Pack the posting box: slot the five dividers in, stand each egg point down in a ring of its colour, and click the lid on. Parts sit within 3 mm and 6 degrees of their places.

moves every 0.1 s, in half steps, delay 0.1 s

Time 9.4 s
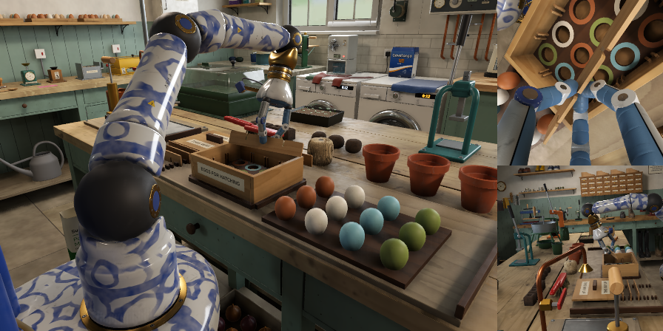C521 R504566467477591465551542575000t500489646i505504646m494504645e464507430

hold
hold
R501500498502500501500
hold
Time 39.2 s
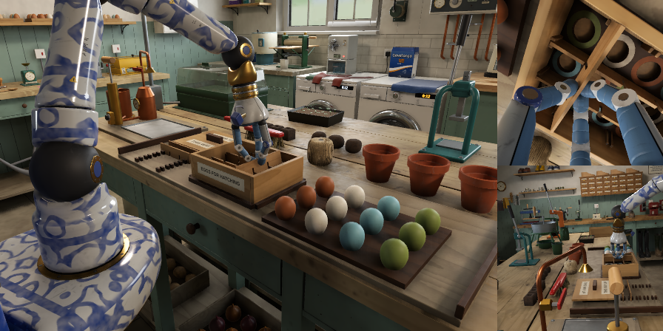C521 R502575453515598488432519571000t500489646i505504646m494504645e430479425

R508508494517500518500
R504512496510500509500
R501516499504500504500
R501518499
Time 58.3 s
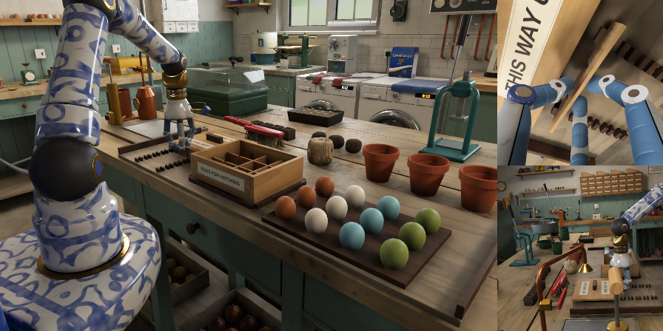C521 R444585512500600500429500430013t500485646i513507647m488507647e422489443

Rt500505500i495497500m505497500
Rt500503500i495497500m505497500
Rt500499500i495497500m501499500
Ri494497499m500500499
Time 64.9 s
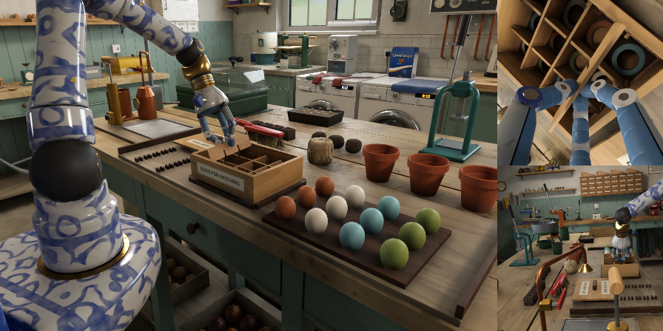C521 R483569472537589474430545555000t500489647i506504646m495504646e416480429

R499478501
hold
hold
hold
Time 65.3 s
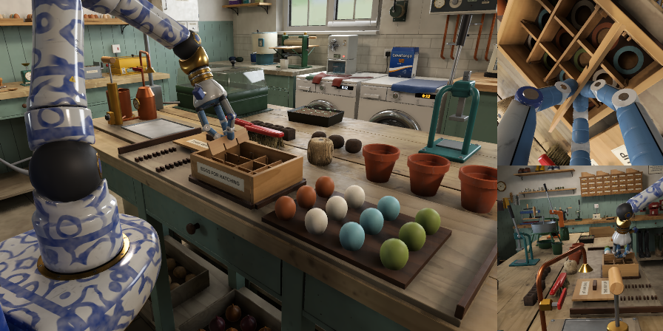C521 R483566472538589475428545553000t500489647i506504646m495504646e417479427

R500516500496504496500e486510522
R500530500494510492500
R500532503495516493500
R503524503498520496500
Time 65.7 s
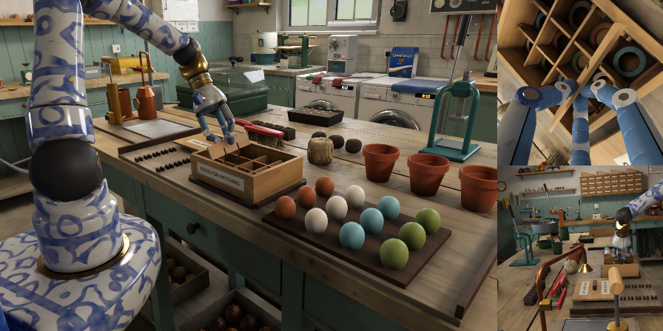C521 R483571472539587470433550556000t500489647i506504646m495504646e414482433

R503520503500518500500
R501520501500512500500
R500516500500506500500
R499510501
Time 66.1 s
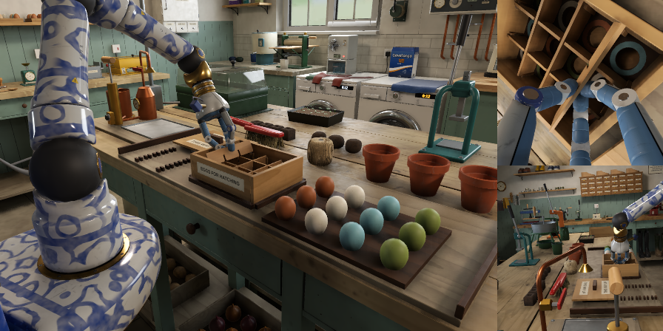C521 R483575472537586466439550561000t500489647i506504646m495504646e414485438

R497506503
R497504503
R497502503503500503500
R499500501506500505500
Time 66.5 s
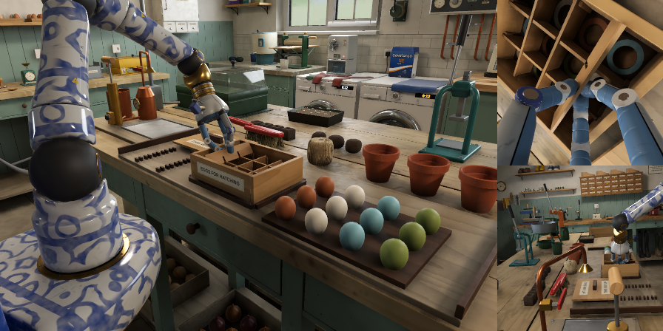C521 R483575473536587466439549562000t500489647i506504646m495504646e414486438

R503498497515500513500
R505496494521500522500
R511496491524500524500
R509496492523500523500
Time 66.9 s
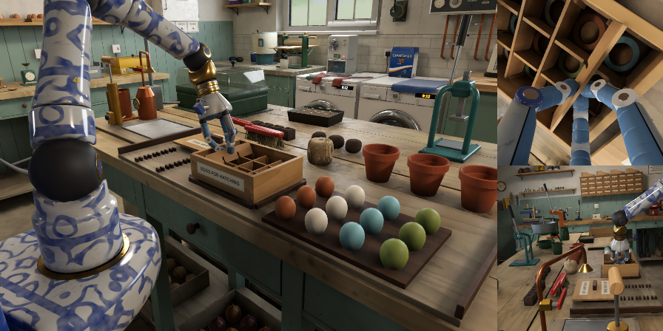C521 R483575472524594478434533567000t500489647i506504646m495504646e420481432

R507498495516500515500
hold
hold
hold
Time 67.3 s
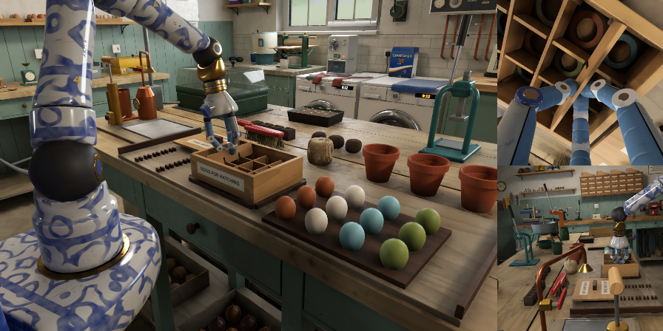C521 R484575472518597484432524569000t500489647i506504646m495504646e423480428

R504500496508500509500
R508502491515500519500
R508506491517500518500
R505512494512500511500
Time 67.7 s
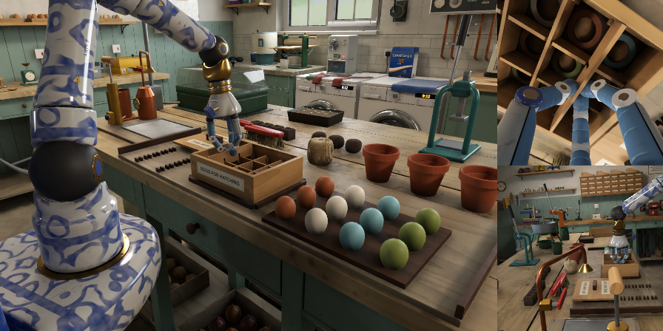C521 R485576471509599492430512571000t500489647i506504646m495504646e426479426

R500516497
R501518499
R500516500
R500512500
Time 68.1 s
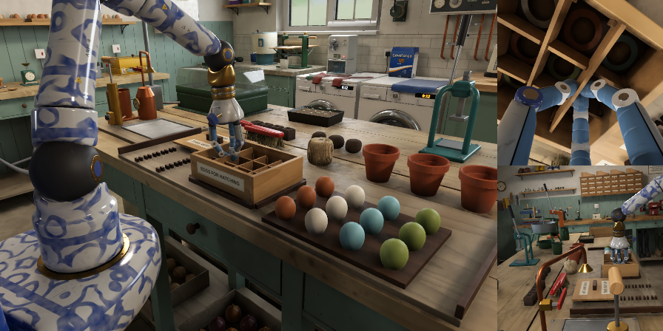C521 R485579471507600495430509571000t500489647i506504646m495504646e428479427

hold
hold
hold
Rt500507496i492495495m508495495
Rt500501500i499500500m501500500
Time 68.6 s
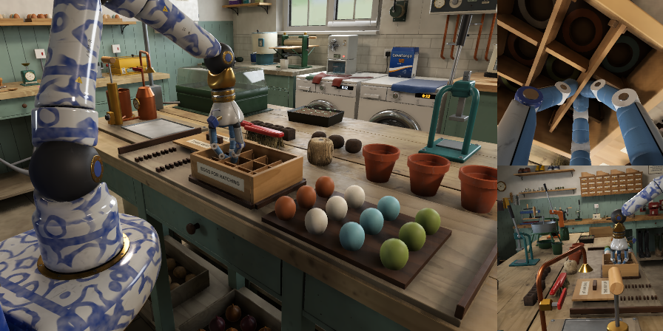C521 R485580471507600495430509571001t500489647i506504646m495504646e428479427

Rt500499500i501500500m499500500
Rt500499500i501501500m499501500
Rt500498499i501501499m498501499
Rt500498499i502501499m498501499
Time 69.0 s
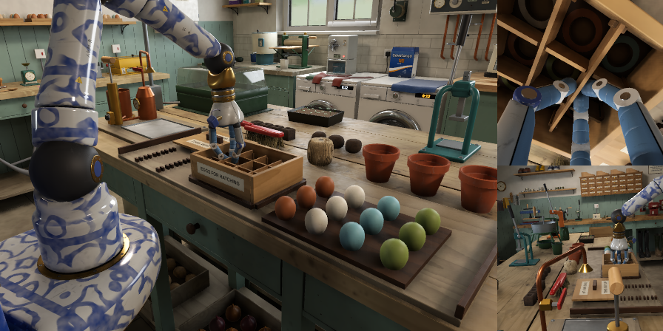C521 R485580471507600495430509571006t500486647i508505646m493506646e428479427

Rt500496500i505502500m495502500
Rt500498500m495502501
Ri505502501
Rt500501500i506502502m495501501
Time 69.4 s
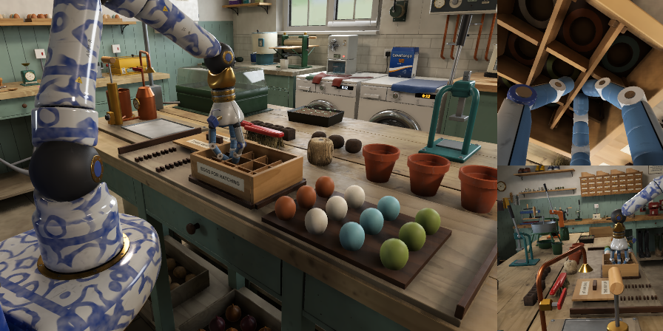C521 R485580471507600495430509571011t500484647i510507645m490507646e428479427

R500494500i506502502m495501501
R500482500i507502502m494502501
R500474500i506502502
R499472499i501501501m499500501
R500478500i498500500m501499500
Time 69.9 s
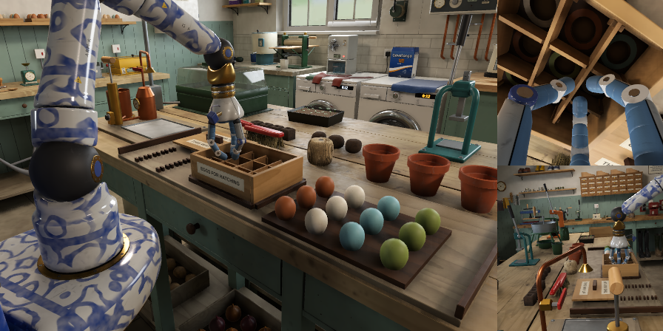C521 R485576471507600495430509571019t500484647i516509647m485509647e427478424

Rm502499500
hold
hold
R515490471501506499500t500495500i504502500m496503500
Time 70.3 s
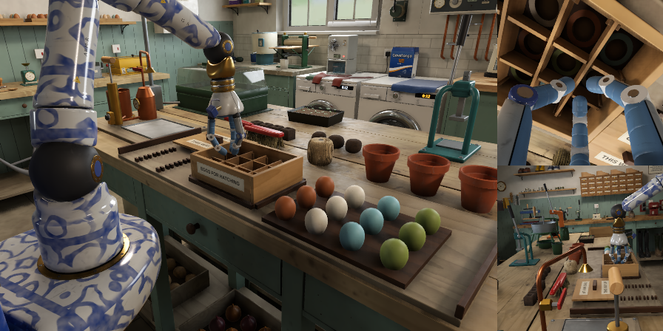C521 R485574471507600495430509571016t500484647i514508647m486508647e427478424

R533480439504514498500t500489500i509505500m491506500e501486463
R550476408507524495500t500485500i513507500m487508500
R558480391508532494500t500484500i515508500m485508500
R566482379510536495500m489506500
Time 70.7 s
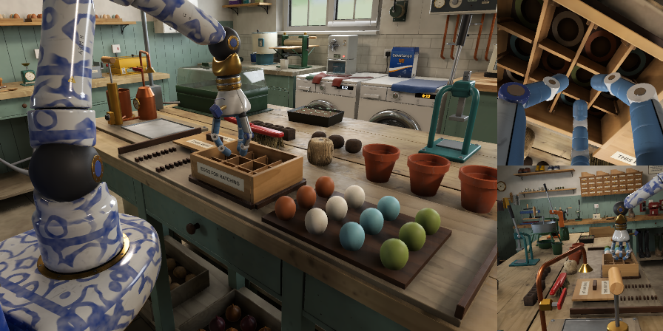C521 R492570457509600497440507579040t500471647i524514647m476514647e428474413

R565484376510536495500
R567486377511538494500
R566488379511538494500
R567490377510538495500
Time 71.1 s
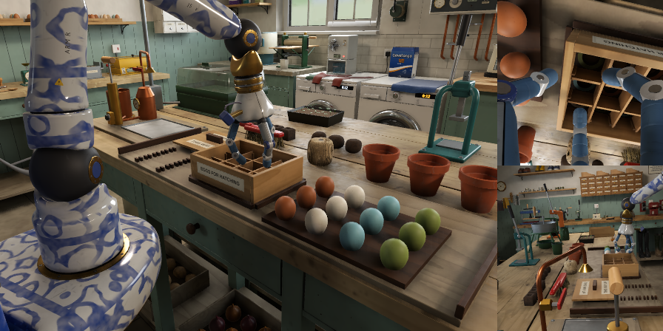C521 R506567432512599504463501593058t500463647i532518647m468518647e431472401

R567494377510536495500
R566504379510536495500
R563514382511534497500
R550528408508528497500
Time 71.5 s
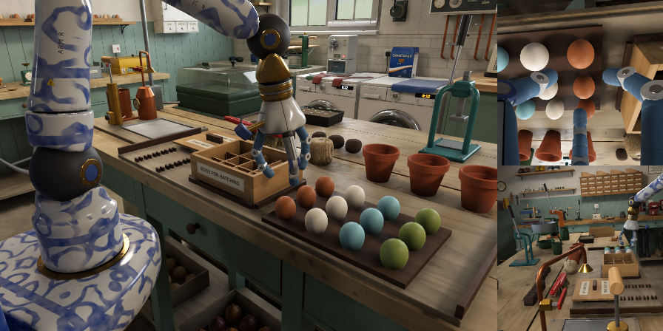C521 R520567407516598508488493599058t500463647i532518647m468519647e438474405

R532538440505518497500e551520533
R514528472501508499500e529514521
R505512491
hold
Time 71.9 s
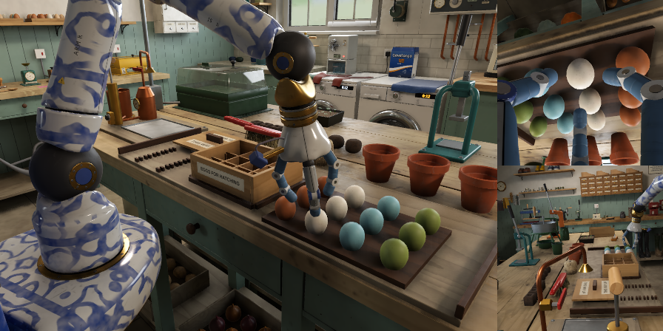C521 R527573396518598510500490599058t500463647i532518647m468519647e445477409

hold
hold
hold
R507518507t500506500i494497500m505497500
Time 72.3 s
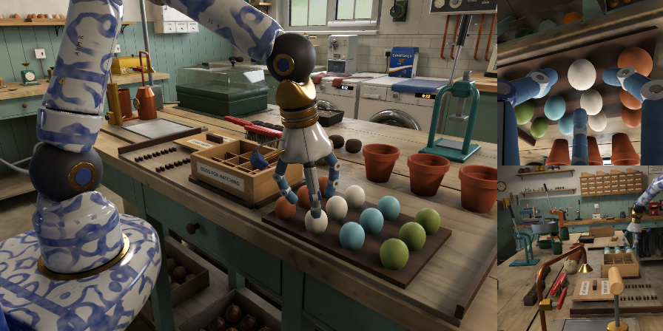C521 R527573396518598510499490599058t500463647i532518647m468519647e445477410

R513536512
R512544511t500506500m505497500
R503536505t500506500i494497500m505497500
R499520501t500506500i495497500m505497500
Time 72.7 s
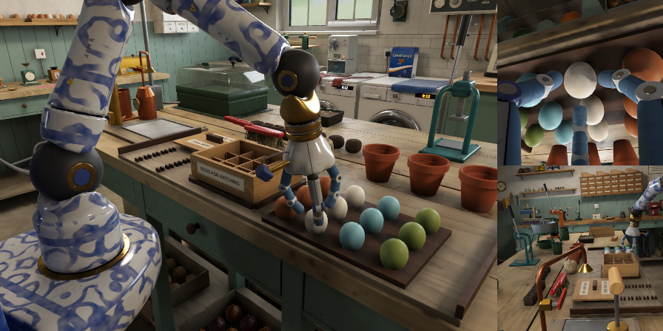C521 R529581398518598510499490600044t500471647i526515647m473515647e450480413

R500508500t500506500i495497500m505497500
Rt500506500i494497500m505497500
Rt500500499i495497500m502499500
Rt500502499i498499499
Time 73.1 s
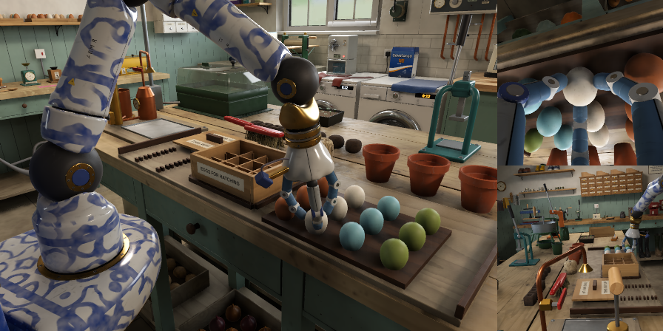C521 R529582398518598510499490600034t500475647i521512648m477513647e451480413

Rt500506498i495497497m506496497
Rt500509497i492496496m509495496
Rt500508498
Rt500507498
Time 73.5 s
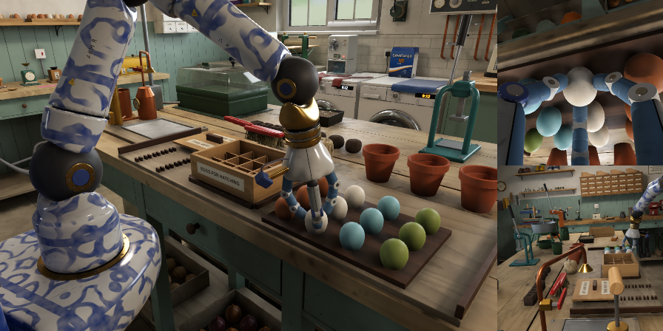C521 R529582398518598510499490600032t500476647i520512647m478513647e451480413

hold
R499494501
R500472506
R498446517500504500500
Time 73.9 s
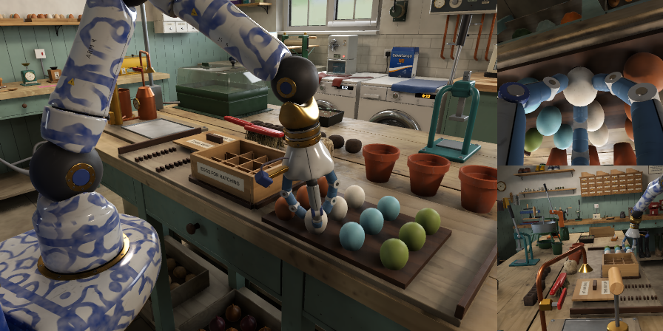C521 R529580399518598510499490599032t500477647i520512647m478513647e449479412

R490424547500512500500
R482412583500520500500e435480498
R479412607500526500500
R478420617500528500500
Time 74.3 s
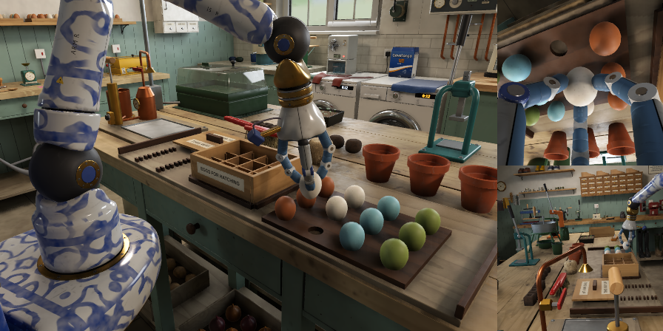C521 R525563413519598507512490599032t500477647i520512647m478513647e437475411

R477428619501526501500m507494497
R474436625501526501500
R473458629500526500500e476514557
R473488629500526500500e480524576
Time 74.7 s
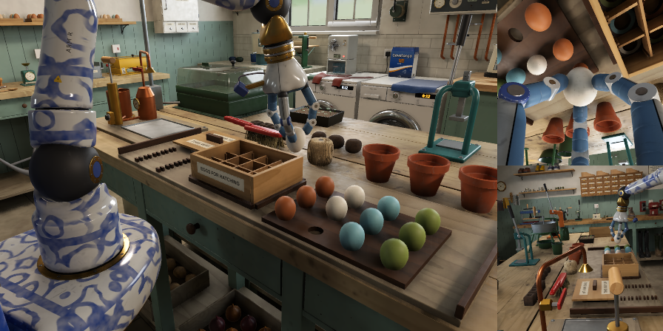C521 R520550438520598503531491595032t500476647i520512647m478513647e430476417

R478540609501526499500e488532583
R485586580501526499500
R491598543503520500500
R497582516503512500500
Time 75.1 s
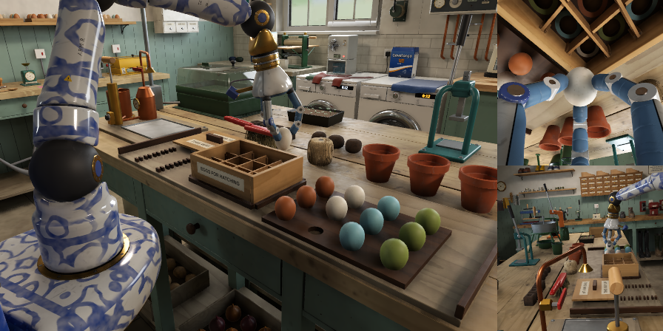C521 R516563456520598499547491588032t500476647i520512647m478513647e428483433

R500546500
R500516497500502500500
hold
hold
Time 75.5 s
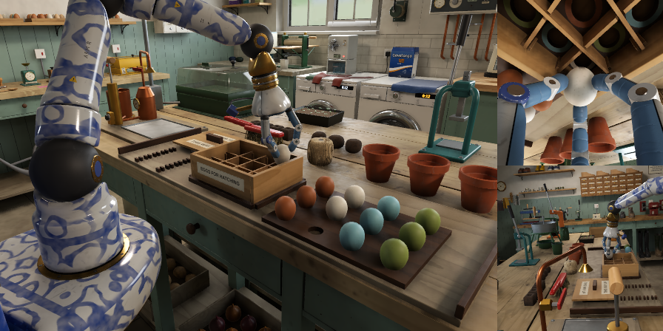C521 R516569456520598499550491586032t500476647i520512647m478513647e429484435

R500516503503500500500
R499534504
R499536504501500501500
R499526501
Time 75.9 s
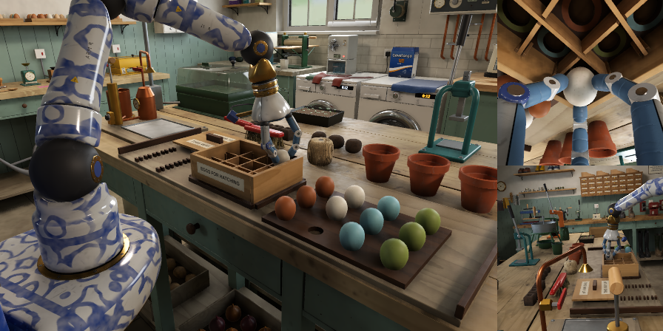C521 R516574457520598500550490586032t500476647i520512647m478513647e430485437

R499514499
R499506499
hold
hold
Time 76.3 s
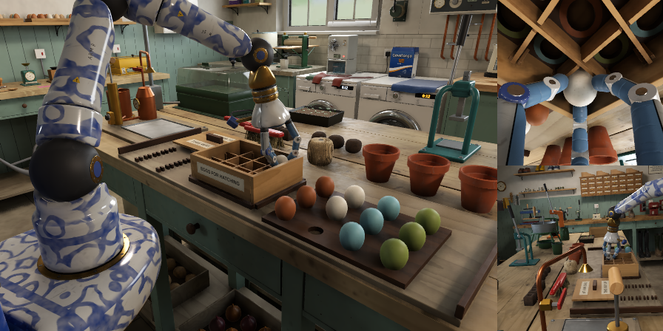C521 R516576457520598500550490586032t500476647i519512646m477513647e431485437

Rt500505498i495497498m506496498
Rt500502499i498499499m502499499
Rt500499500i501500500m499500500
Rt500499500i501501500m499501500
Rt500498500i502501500m499501500
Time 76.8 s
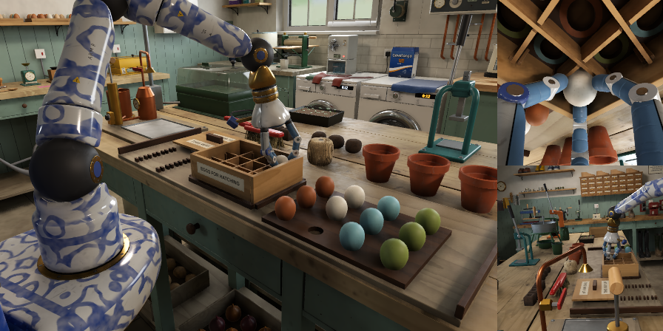C521 R516576457520598500550490586034t500475647i520512646m476513647e431485437

Rt500497500i503502500m498501500
Rt500498500
hold
Ri502501501
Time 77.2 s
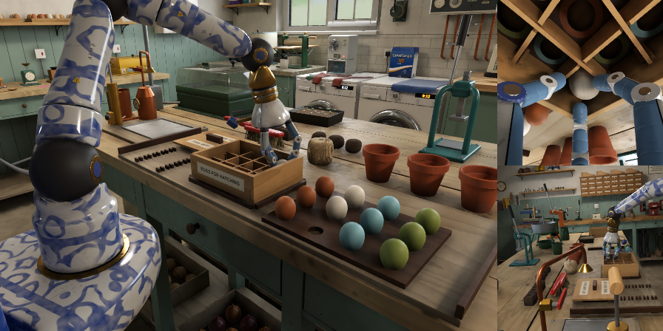C521 R516576457520598500550490586038t500473647i522514646m476514647e431485437

Rm498501500
R500498500i502501501
R500486500
R501472501e493496496
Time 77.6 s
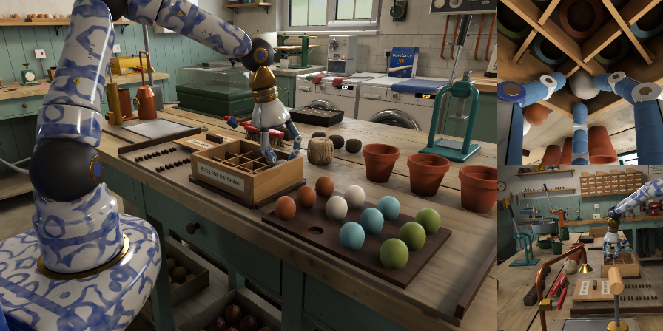C521 R516576457520598500550490586040t500473647i523514647m474515647e431485437

R500466500t500499500m501499500e491496495
R500470500i500499500m502499500
R500482500t500500499
hold
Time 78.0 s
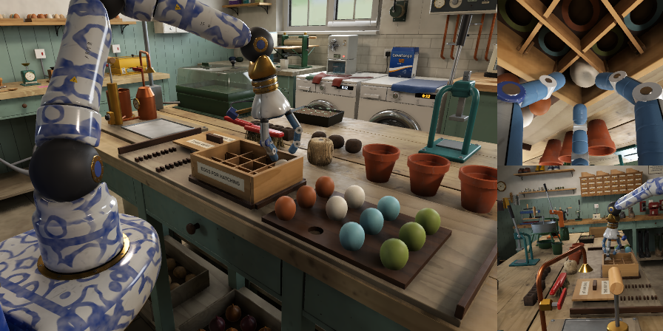C521 R516570457520598500549490586040t500472647i523514647m475514647e429484436

hold
hold
Rm501500500
R501498501
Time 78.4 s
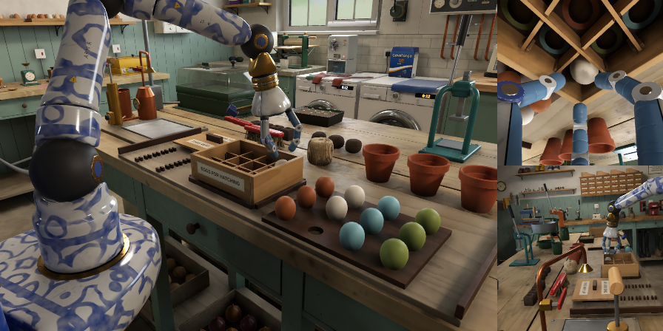C521 R516569457520598500550490586039t500473646i523514647m476514647e429484435

R506500511501508496500
R514502523500520492500
R522506538498532485500
R528510549499542480500
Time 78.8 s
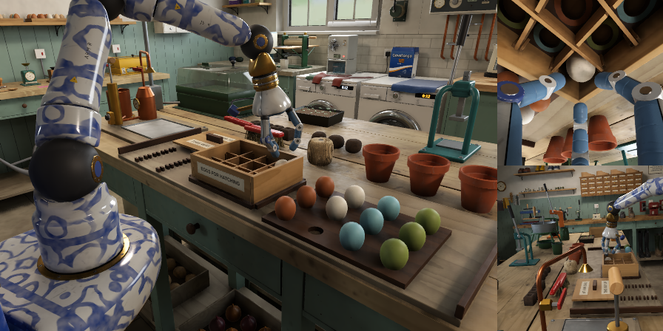C521 R518569460524597498557488581039t500473646i523514647m476514647e428488441

R524516543500538479500
R516520527501526484500
R508516512502514491500
R502510504
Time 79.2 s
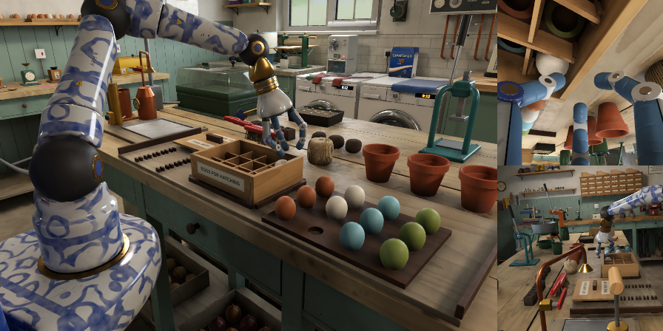C521 R522573467534594490573480566038t500473646i523513647m476514647e426496451

R500508500
R500508497
R500504494
R499498489
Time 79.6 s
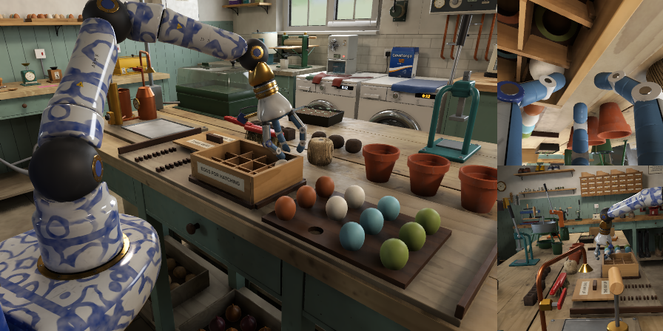C521 R523575467534593491573479565038t500473646i523513647m476514647e426496451

R499496486t500500501
R498496487
R499496489e494500500
R499496489e496502502
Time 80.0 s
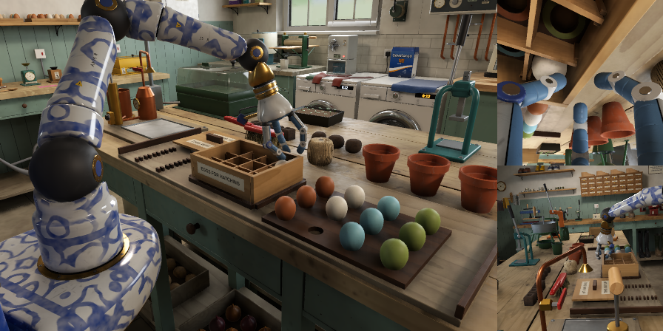C521 R522574465534593491573479565037t500474646i523513647m476514647e426495450

R501500496t500498500e499502501
R500500503e500502503
R500498506e500502503
R499494504
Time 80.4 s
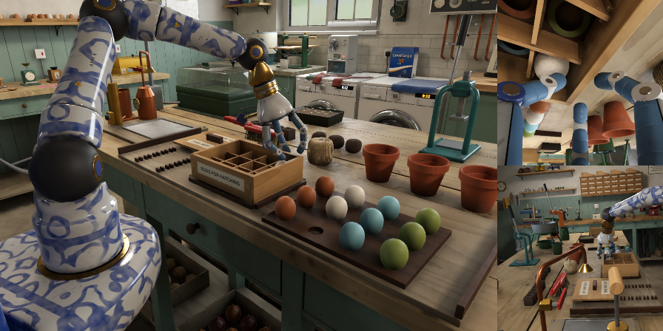C521 R522574464534593491573479565038t500473646i523513647m476514647e425495450

R499488499
R497480497t500501500
R493478493
R488480489
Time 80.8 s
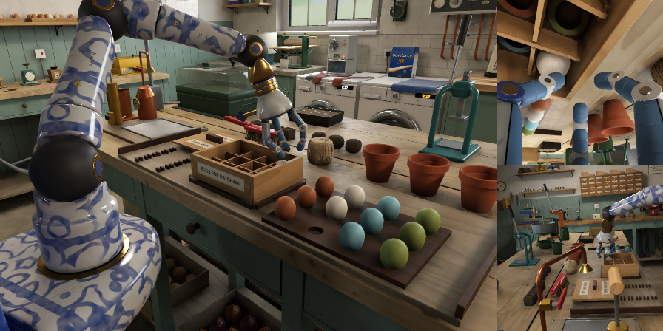C521 R522571464534593491573479565038t500473646i523513647m476514647e424494449

R491490489
hold
hold
hold
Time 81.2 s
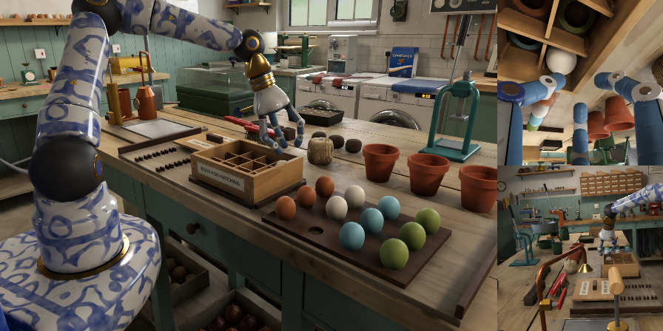C521 R520569463534593491573479565038t500473646i523513647m476514647e423493447

R510488474499500501500t500498500i502501500m498501500
R522482442502500504500t500492500i507504500m493503500
R536486409503498508500t500490500i509505500m492504500
R543496389503498511500i507504500
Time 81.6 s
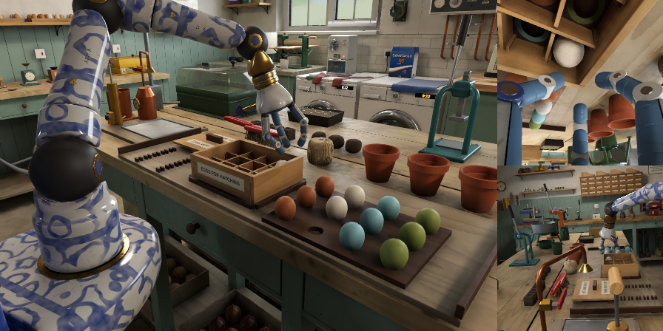C521 R523567455532594492573480565047t500468647i527515647m473516647e428489442

R547502378502498513500
R548506377504498514500e570488461
R548510377505498512500
R548512377503498511500
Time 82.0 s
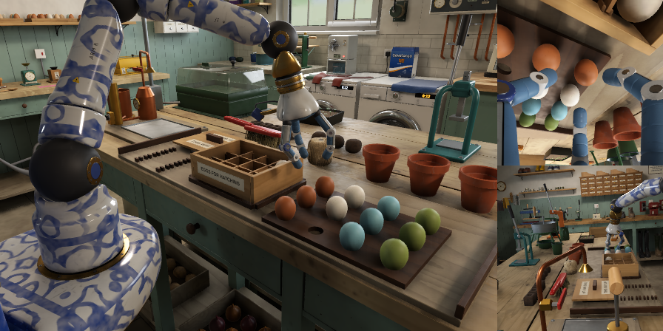C521 R533568430524597495574485566058t500463647i532518647m468518647e443485433

R547512376502498513500
R546512377504498514500
R546514377505498512500e590528460
R547514376503498511500
